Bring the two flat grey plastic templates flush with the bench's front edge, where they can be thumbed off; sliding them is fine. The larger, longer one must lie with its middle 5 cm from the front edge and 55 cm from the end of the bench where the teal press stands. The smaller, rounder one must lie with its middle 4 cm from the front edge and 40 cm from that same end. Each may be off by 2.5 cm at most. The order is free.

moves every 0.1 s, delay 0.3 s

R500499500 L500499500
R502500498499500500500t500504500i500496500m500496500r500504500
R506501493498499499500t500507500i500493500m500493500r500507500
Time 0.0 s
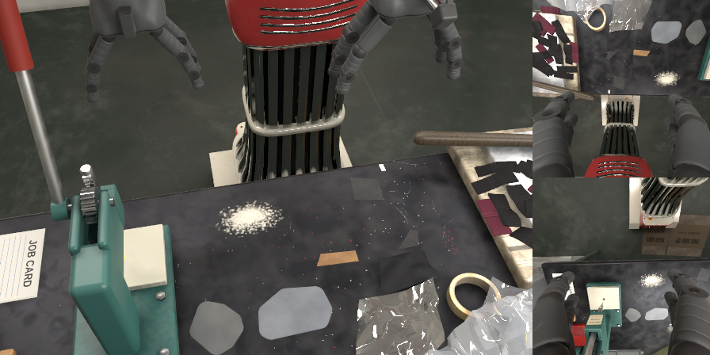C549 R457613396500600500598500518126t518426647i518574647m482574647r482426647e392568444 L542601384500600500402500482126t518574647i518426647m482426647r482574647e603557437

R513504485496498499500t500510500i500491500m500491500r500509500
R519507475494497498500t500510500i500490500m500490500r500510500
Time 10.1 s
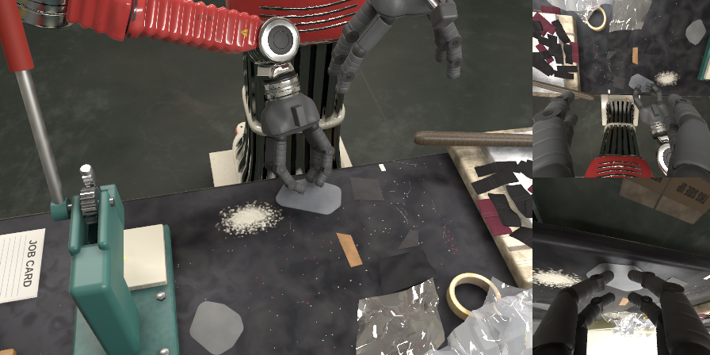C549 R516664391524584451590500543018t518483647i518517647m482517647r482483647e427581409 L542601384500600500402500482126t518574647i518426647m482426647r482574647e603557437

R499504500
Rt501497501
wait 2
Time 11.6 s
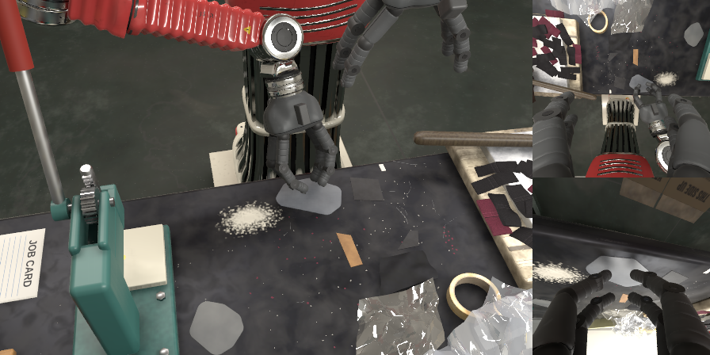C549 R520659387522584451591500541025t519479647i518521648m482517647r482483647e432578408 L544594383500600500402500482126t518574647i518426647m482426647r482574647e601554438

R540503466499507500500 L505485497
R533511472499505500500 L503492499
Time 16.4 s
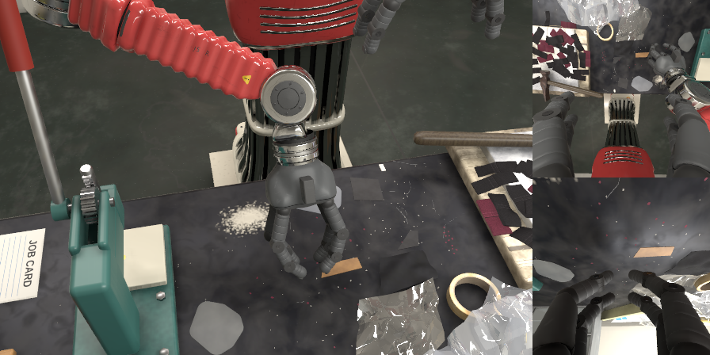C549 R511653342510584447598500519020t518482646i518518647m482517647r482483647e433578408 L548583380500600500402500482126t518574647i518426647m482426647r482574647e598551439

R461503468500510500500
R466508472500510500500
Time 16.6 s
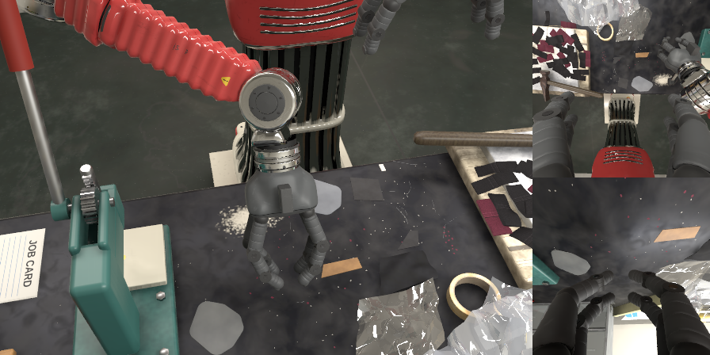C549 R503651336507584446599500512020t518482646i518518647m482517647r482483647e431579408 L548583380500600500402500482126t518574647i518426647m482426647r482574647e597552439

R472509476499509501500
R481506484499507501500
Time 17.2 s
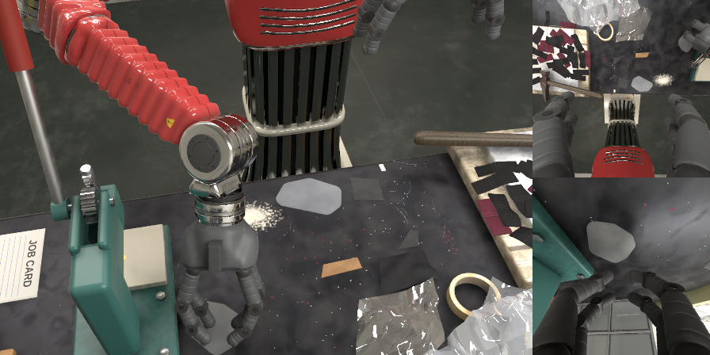C549 R484655320496584446600500493020t518482646i518518647m482517647r482483647e429584408 L548583380500600500402500482126t518574647i518426647m482426647r482574647e597552439

hold
R500507500
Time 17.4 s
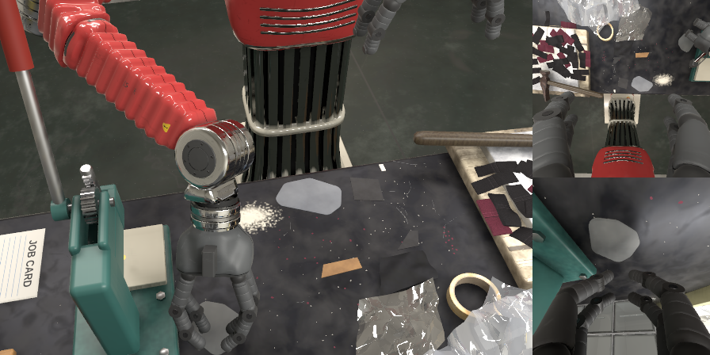C549 R483655319495584446600500492020t518482646i518518647m482517647r482483647e429584408 L547583380500600500402500482126t518574647i518426647m482426647r482574647e597552439

R501515500e502505499
R500519501e503506498 L500499500
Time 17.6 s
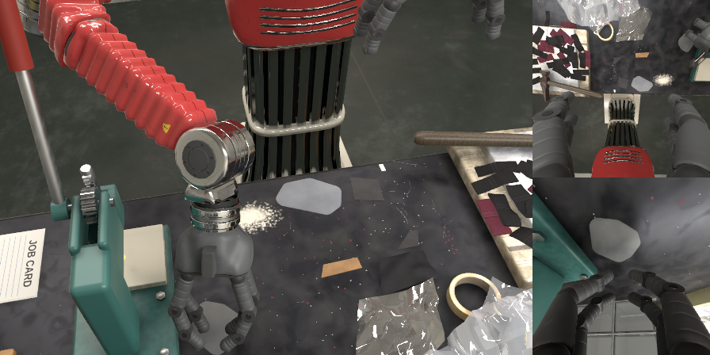C549 R483655319495584446600500492020t518482646i518518647m482517647r482483647e429584408 L548583380500600500402500482126t518574647i518426647m482426647r482574647e597552439

R500515501
R500512501
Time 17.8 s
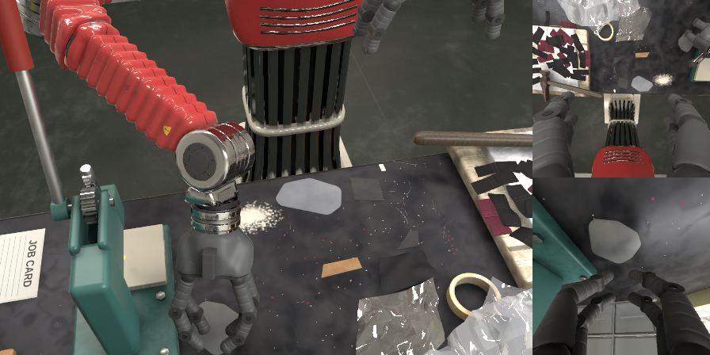C549 R483659319495584446600500492020t518482646i518518647m482517647r482483647e430586407 L547583380500600500402500482126t518574647i518426647m482426647r482574647e597551439

R500508501
R500504504
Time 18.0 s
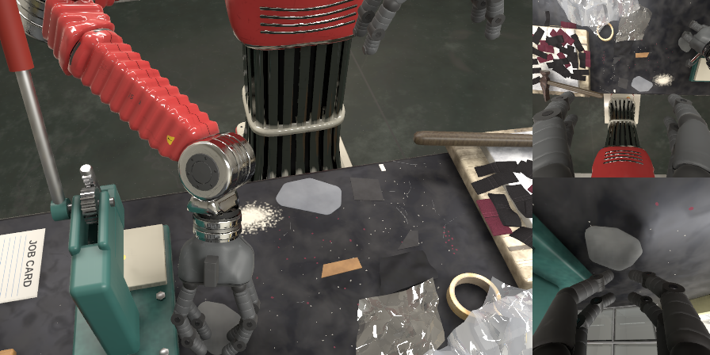C549 R483662320495584446600500492020t518482646i518518647m482517647r482483647e431587407 L548583380500600500402500482126t518574647i518426647m482426647r482574647e597551439

R499503510
R499503519
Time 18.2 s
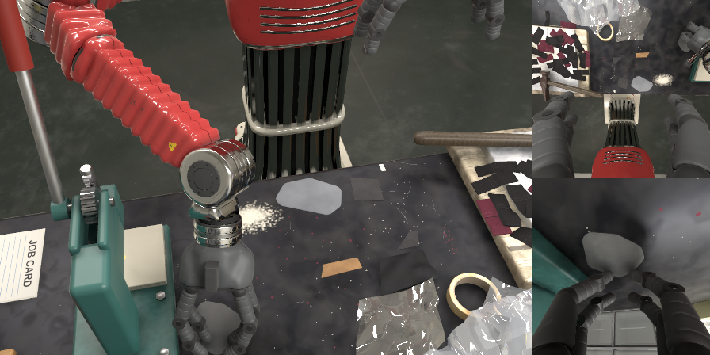C549 R483664319495584446600500492019t518482647i518518646m482517647r482483647e431588407 L548583380500600500402500482126t518574647i518426647m482426647r482574647e597551439

R499503527
R499503534e483495508
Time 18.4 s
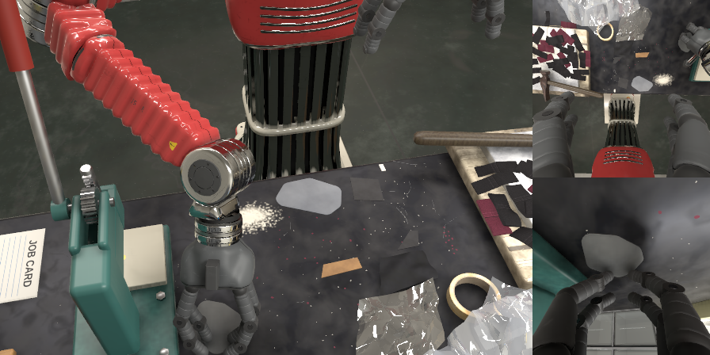C549 R483664321496584445600500492019t518482646i518517646m482517647r482483647e430587407 L548583380500600500402500482126t518574647i518426647m482426647r482574647e597551439

R498503538e483492509
R498503541
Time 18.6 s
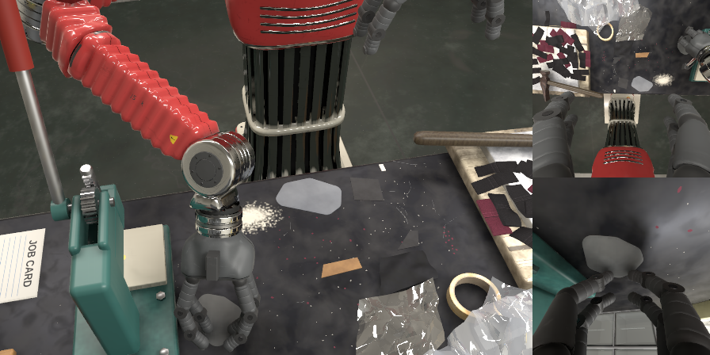C549 R483664326496584445600500492019t518482646i518517646m482517647r482483647e427586408 L548583380500600500402500482126t518574647i518426647m482426647r482574647e597551439

R498503540
R498503541
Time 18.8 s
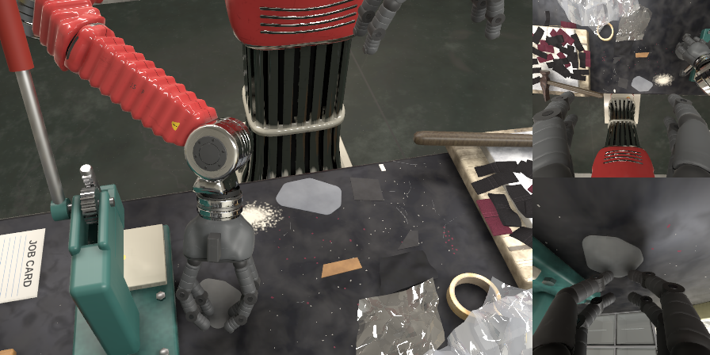C549 R483664334496584445600500492019t518482646i518517646m482517647r482483647e423585410 L548583380500600500402500482126t518574647i518426647m482426647r482574647e597552439

R498503541
R499503541e486499508
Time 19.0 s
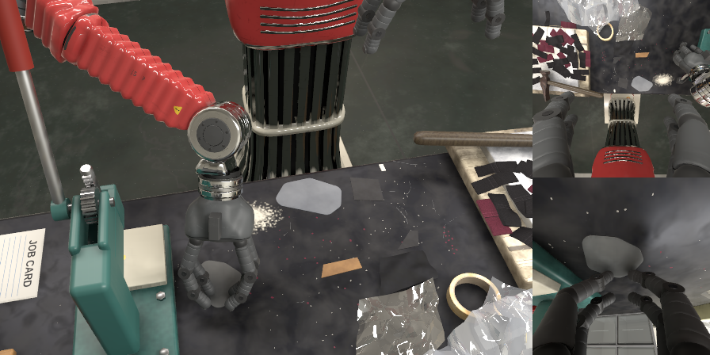C549 R483664342496584445600500492019t518482646i518517646m482517647r482483647e419584412 L548583380500600500402500482126t518574647i518426647m482426647r482574647e597551439

R498503541e489498507
R498503540i500502501e489499506
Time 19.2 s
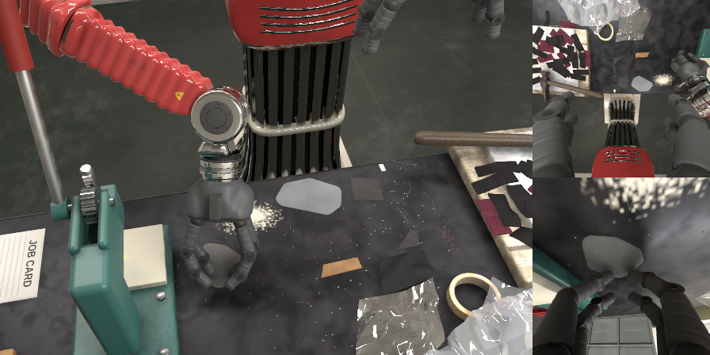C549 R482664350496584445600500492019t518482646i518517646m482517647r482483647e416584414 L548583380500600500402500482126t518574647i518426647m482426647r482574647e597551439

R498503540e490499507
R498503537t501499501
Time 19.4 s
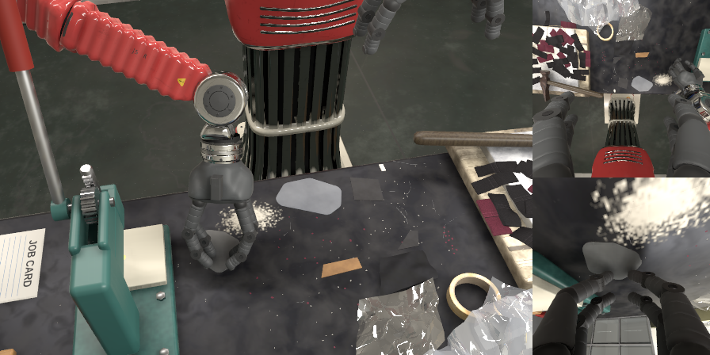C549 R482664358496584445600500492018t518482646i518517646m482517647r482483647e413583416 L548583380500600500402500482126t518574647i518426647m482426647r482574647e597552439

R499503533
R499503524i500503501
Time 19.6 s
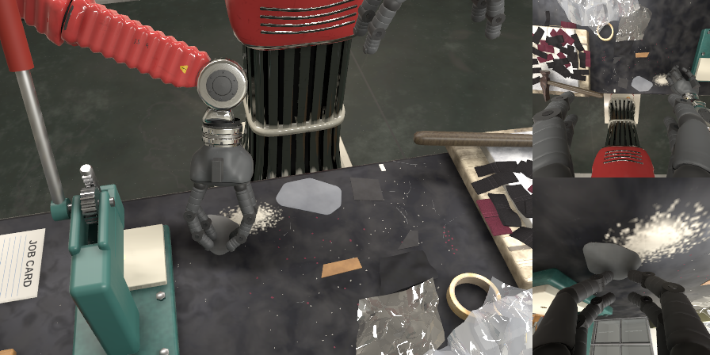C549 R482664366496584445600500492018t518482646i518517646m482517647r482483647e411583418 L547583380500600500402500482126t518574647i518426647m482426647r482574647e597551439

R499503514
R499503508
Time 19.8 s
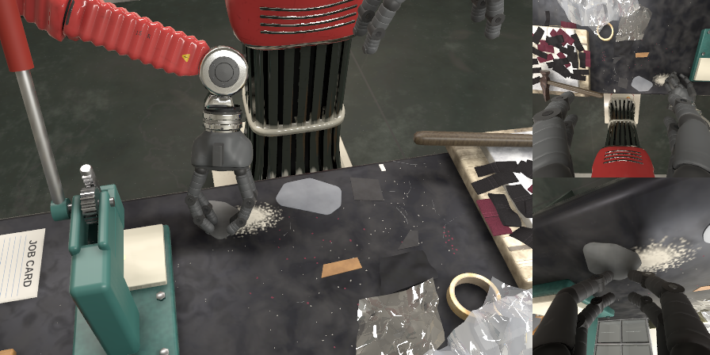C549 R482664373496584445600500492018t518483647i518517646m482517647r482483647e410583419 L548583380500600500402500482126t518574647i518426647m482426647r482574647e597551439

hold
hold
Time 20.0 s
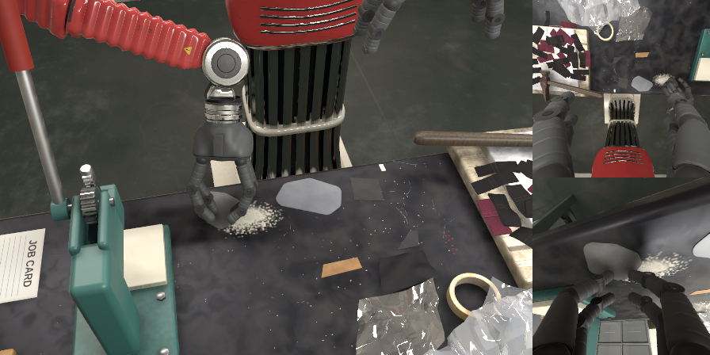C549 R482664376496584445600500492018t518483647i518518646m482517647r482483647e409583419 L548583380500600500402500482126t518574647i518426647m482426647r482574647e597551439

R499503501500500500500i500502501
hold
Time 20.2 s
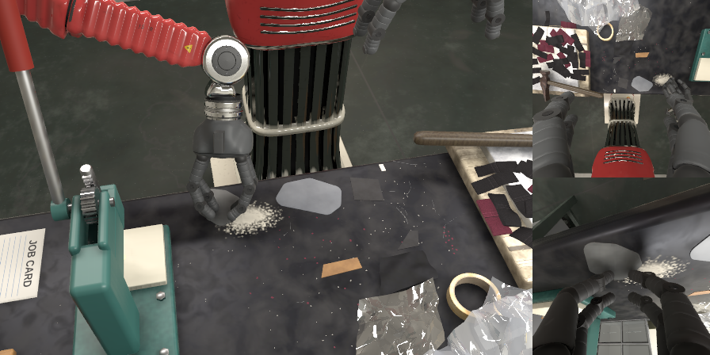C549 R482664376495584446600500492019t518483647i518518646m482517647r482483647e409583419 L548583380500600500402500482126t518574647i518426647m482426647r482574647e597551439

Rt501498500
R499502500t501496500i500503501m500502500r500498500
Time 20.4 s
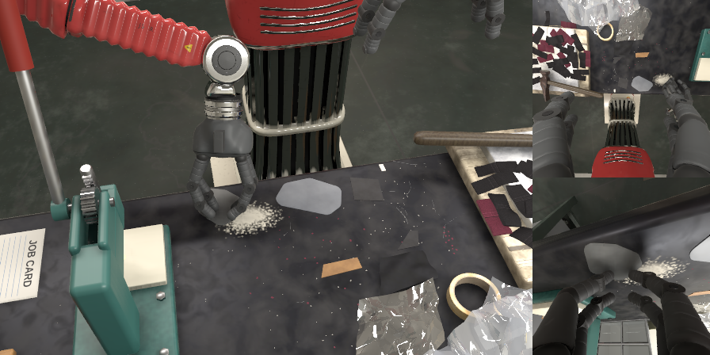C549 R482664377496584445600500492019t518483647i518518646m482517647r482483647e409583419 L548583380500600500402500482126t518574647i518426647m482426647r482574647e597551439

R499498500t501492500i500507501m500505500r500495500
R500491501t501487501i500512501m500508500r500492500
R501477501t500485500i500516500m500511500r500489500
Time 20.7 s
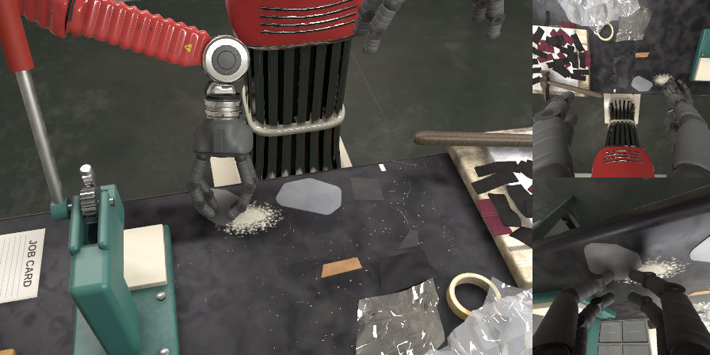C549 R482664377496584445600500492019t519483646i518518646m482517647r482483647e409583419 L548583380500600500402500482126t518574647i518426647m482426647r482574647e597551439

R502464502t499490500m500512500r500488500e499482507
R504456504t499493500i500509499m500512500r500488500e499475509
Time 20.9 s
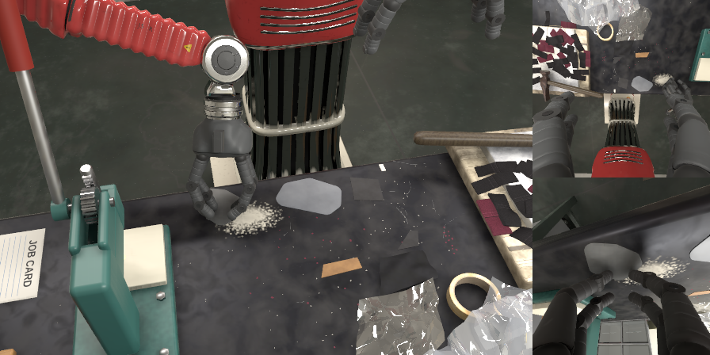C549 R481663377496584446600500492028t519478646i518522647m482520647r482480647e409583419 L548583380500600500402500482126t518574647i518426647m482426647r482574647e597551439

R507452506t499493500i500508500m500511500r500488500
R509455509t500491500i500509500m500511500r500489500
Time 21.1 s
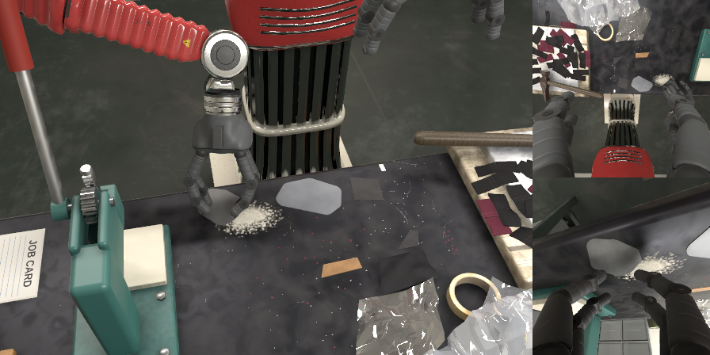C549 R482658377496584446600500492047t519468647i518531647m482527647r482473647e408579421 L548583380500600500402500482126t518574647i518426647m482426647r482574647e597551439

R510462510t500490500i500510500m500512500r500489500
R509474508t500489500i500511500m500512500r500488500
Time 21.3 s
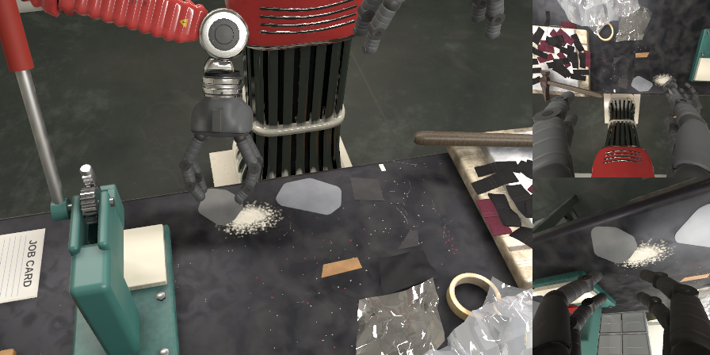C549 R483648378496584445600500492055t519464647i518536647m482534647r482466647e408574423 L547583380500600500402500482126t518574647i518426647m482426647r482574647e597552439

R506484505t500489500i500511500m500512500r500488500
R503492502t500489500i500511500m500512500r500488500
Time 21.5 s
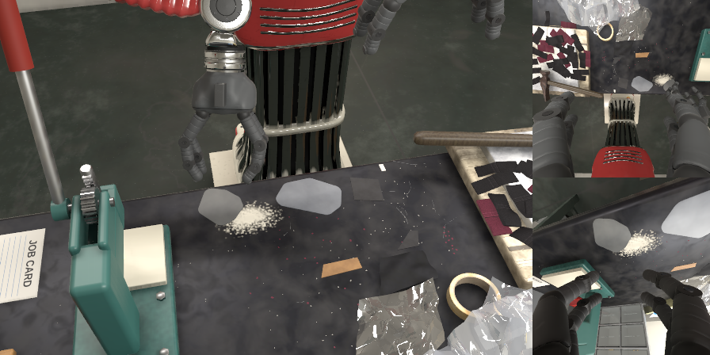C549 R485639380496584445600500492067t518458647i518541647m482540647r482459647e409570424 L548583380500600500402500482126t518574647i518426647m482426647r482574647e597551439

Rt500489500i500511500m500511500r500489500
Rt500488500i500512500m500511500r500489500
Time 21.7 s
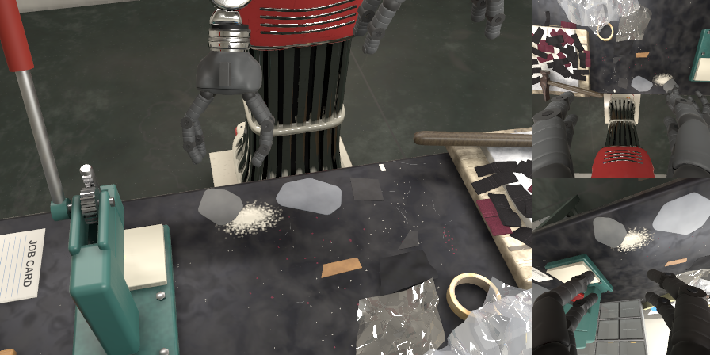C549 R487635381496584446600500492080t518451647i518548647m482548647r482452647e410568424 L548583380500600500402500482126t518574647i518426647m482426647r482574647e597551439

Rt500489500i500512500m500511500r500489500
Rt500491500i500511499m500511499r500489499
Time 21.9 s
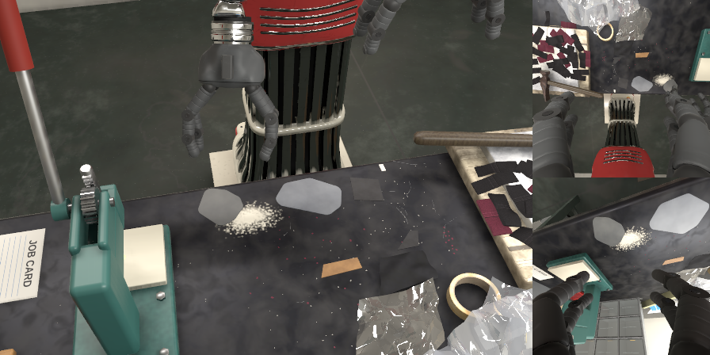C549 R487633381496584446600500492094t518444647i518555647m482555647r482445647e410568424 L547583380500600500402500482126t518574647i518426647m482426647r482574647e597551439

Rt500492500i500510500m500510500r500490500
Rt500494500i500506500m500506500
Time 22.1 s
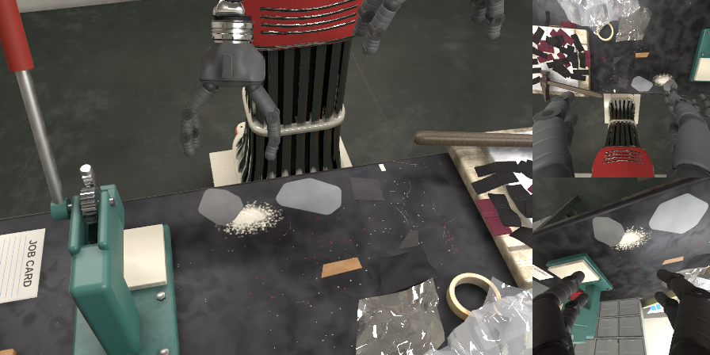C549 R487633381496584446600500492110t518436647i518562647m482562647r482438647e410568424 L548583380500600500402500482126t518574647i518426647m482426647r482574647e597551439

Rm500503500r500497500
hold
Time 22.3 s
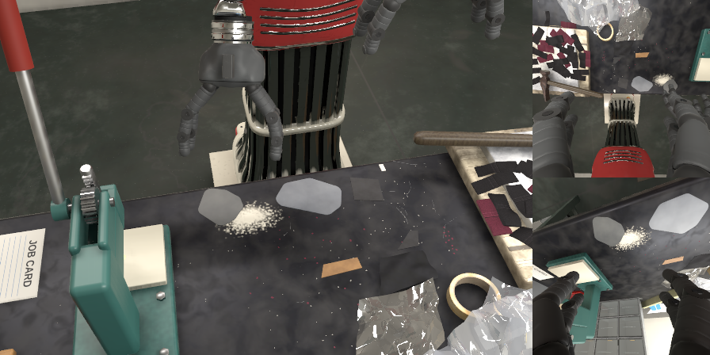C549 R487633381496584446600500492123t518430647i518569647m482569647r482431647e410568424 L547583380500600500402500482126t518574647i518426647m482426647r482574647e597551439

hold
hold
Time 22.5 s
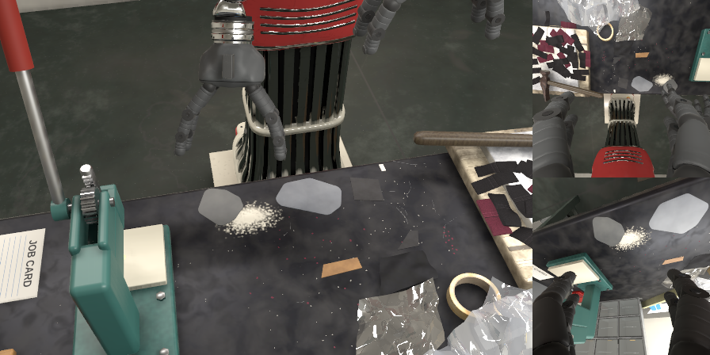C549 R487633381496584446600500492126t518426647i518574647m482574647r482426647e410568424 L548583380500600500402500482126t518574647i518426647m482426647r482574647e597551439

hold
hold
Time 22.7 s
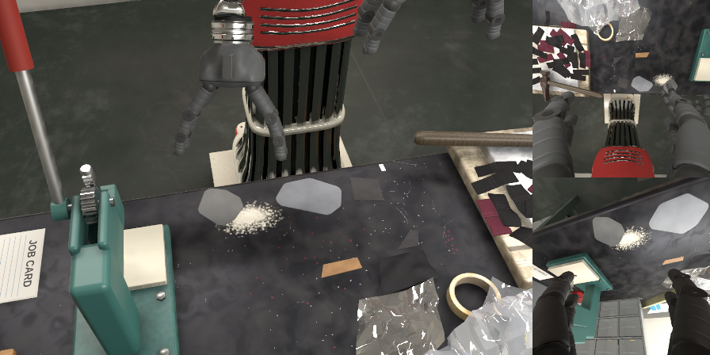C549 R487633381496584446600500492126t518425647i518574647m482574647r482426647e410568424 L548583380500600500402500482126t518574647i518426647m482426647r482574647e597551439

hold
hold
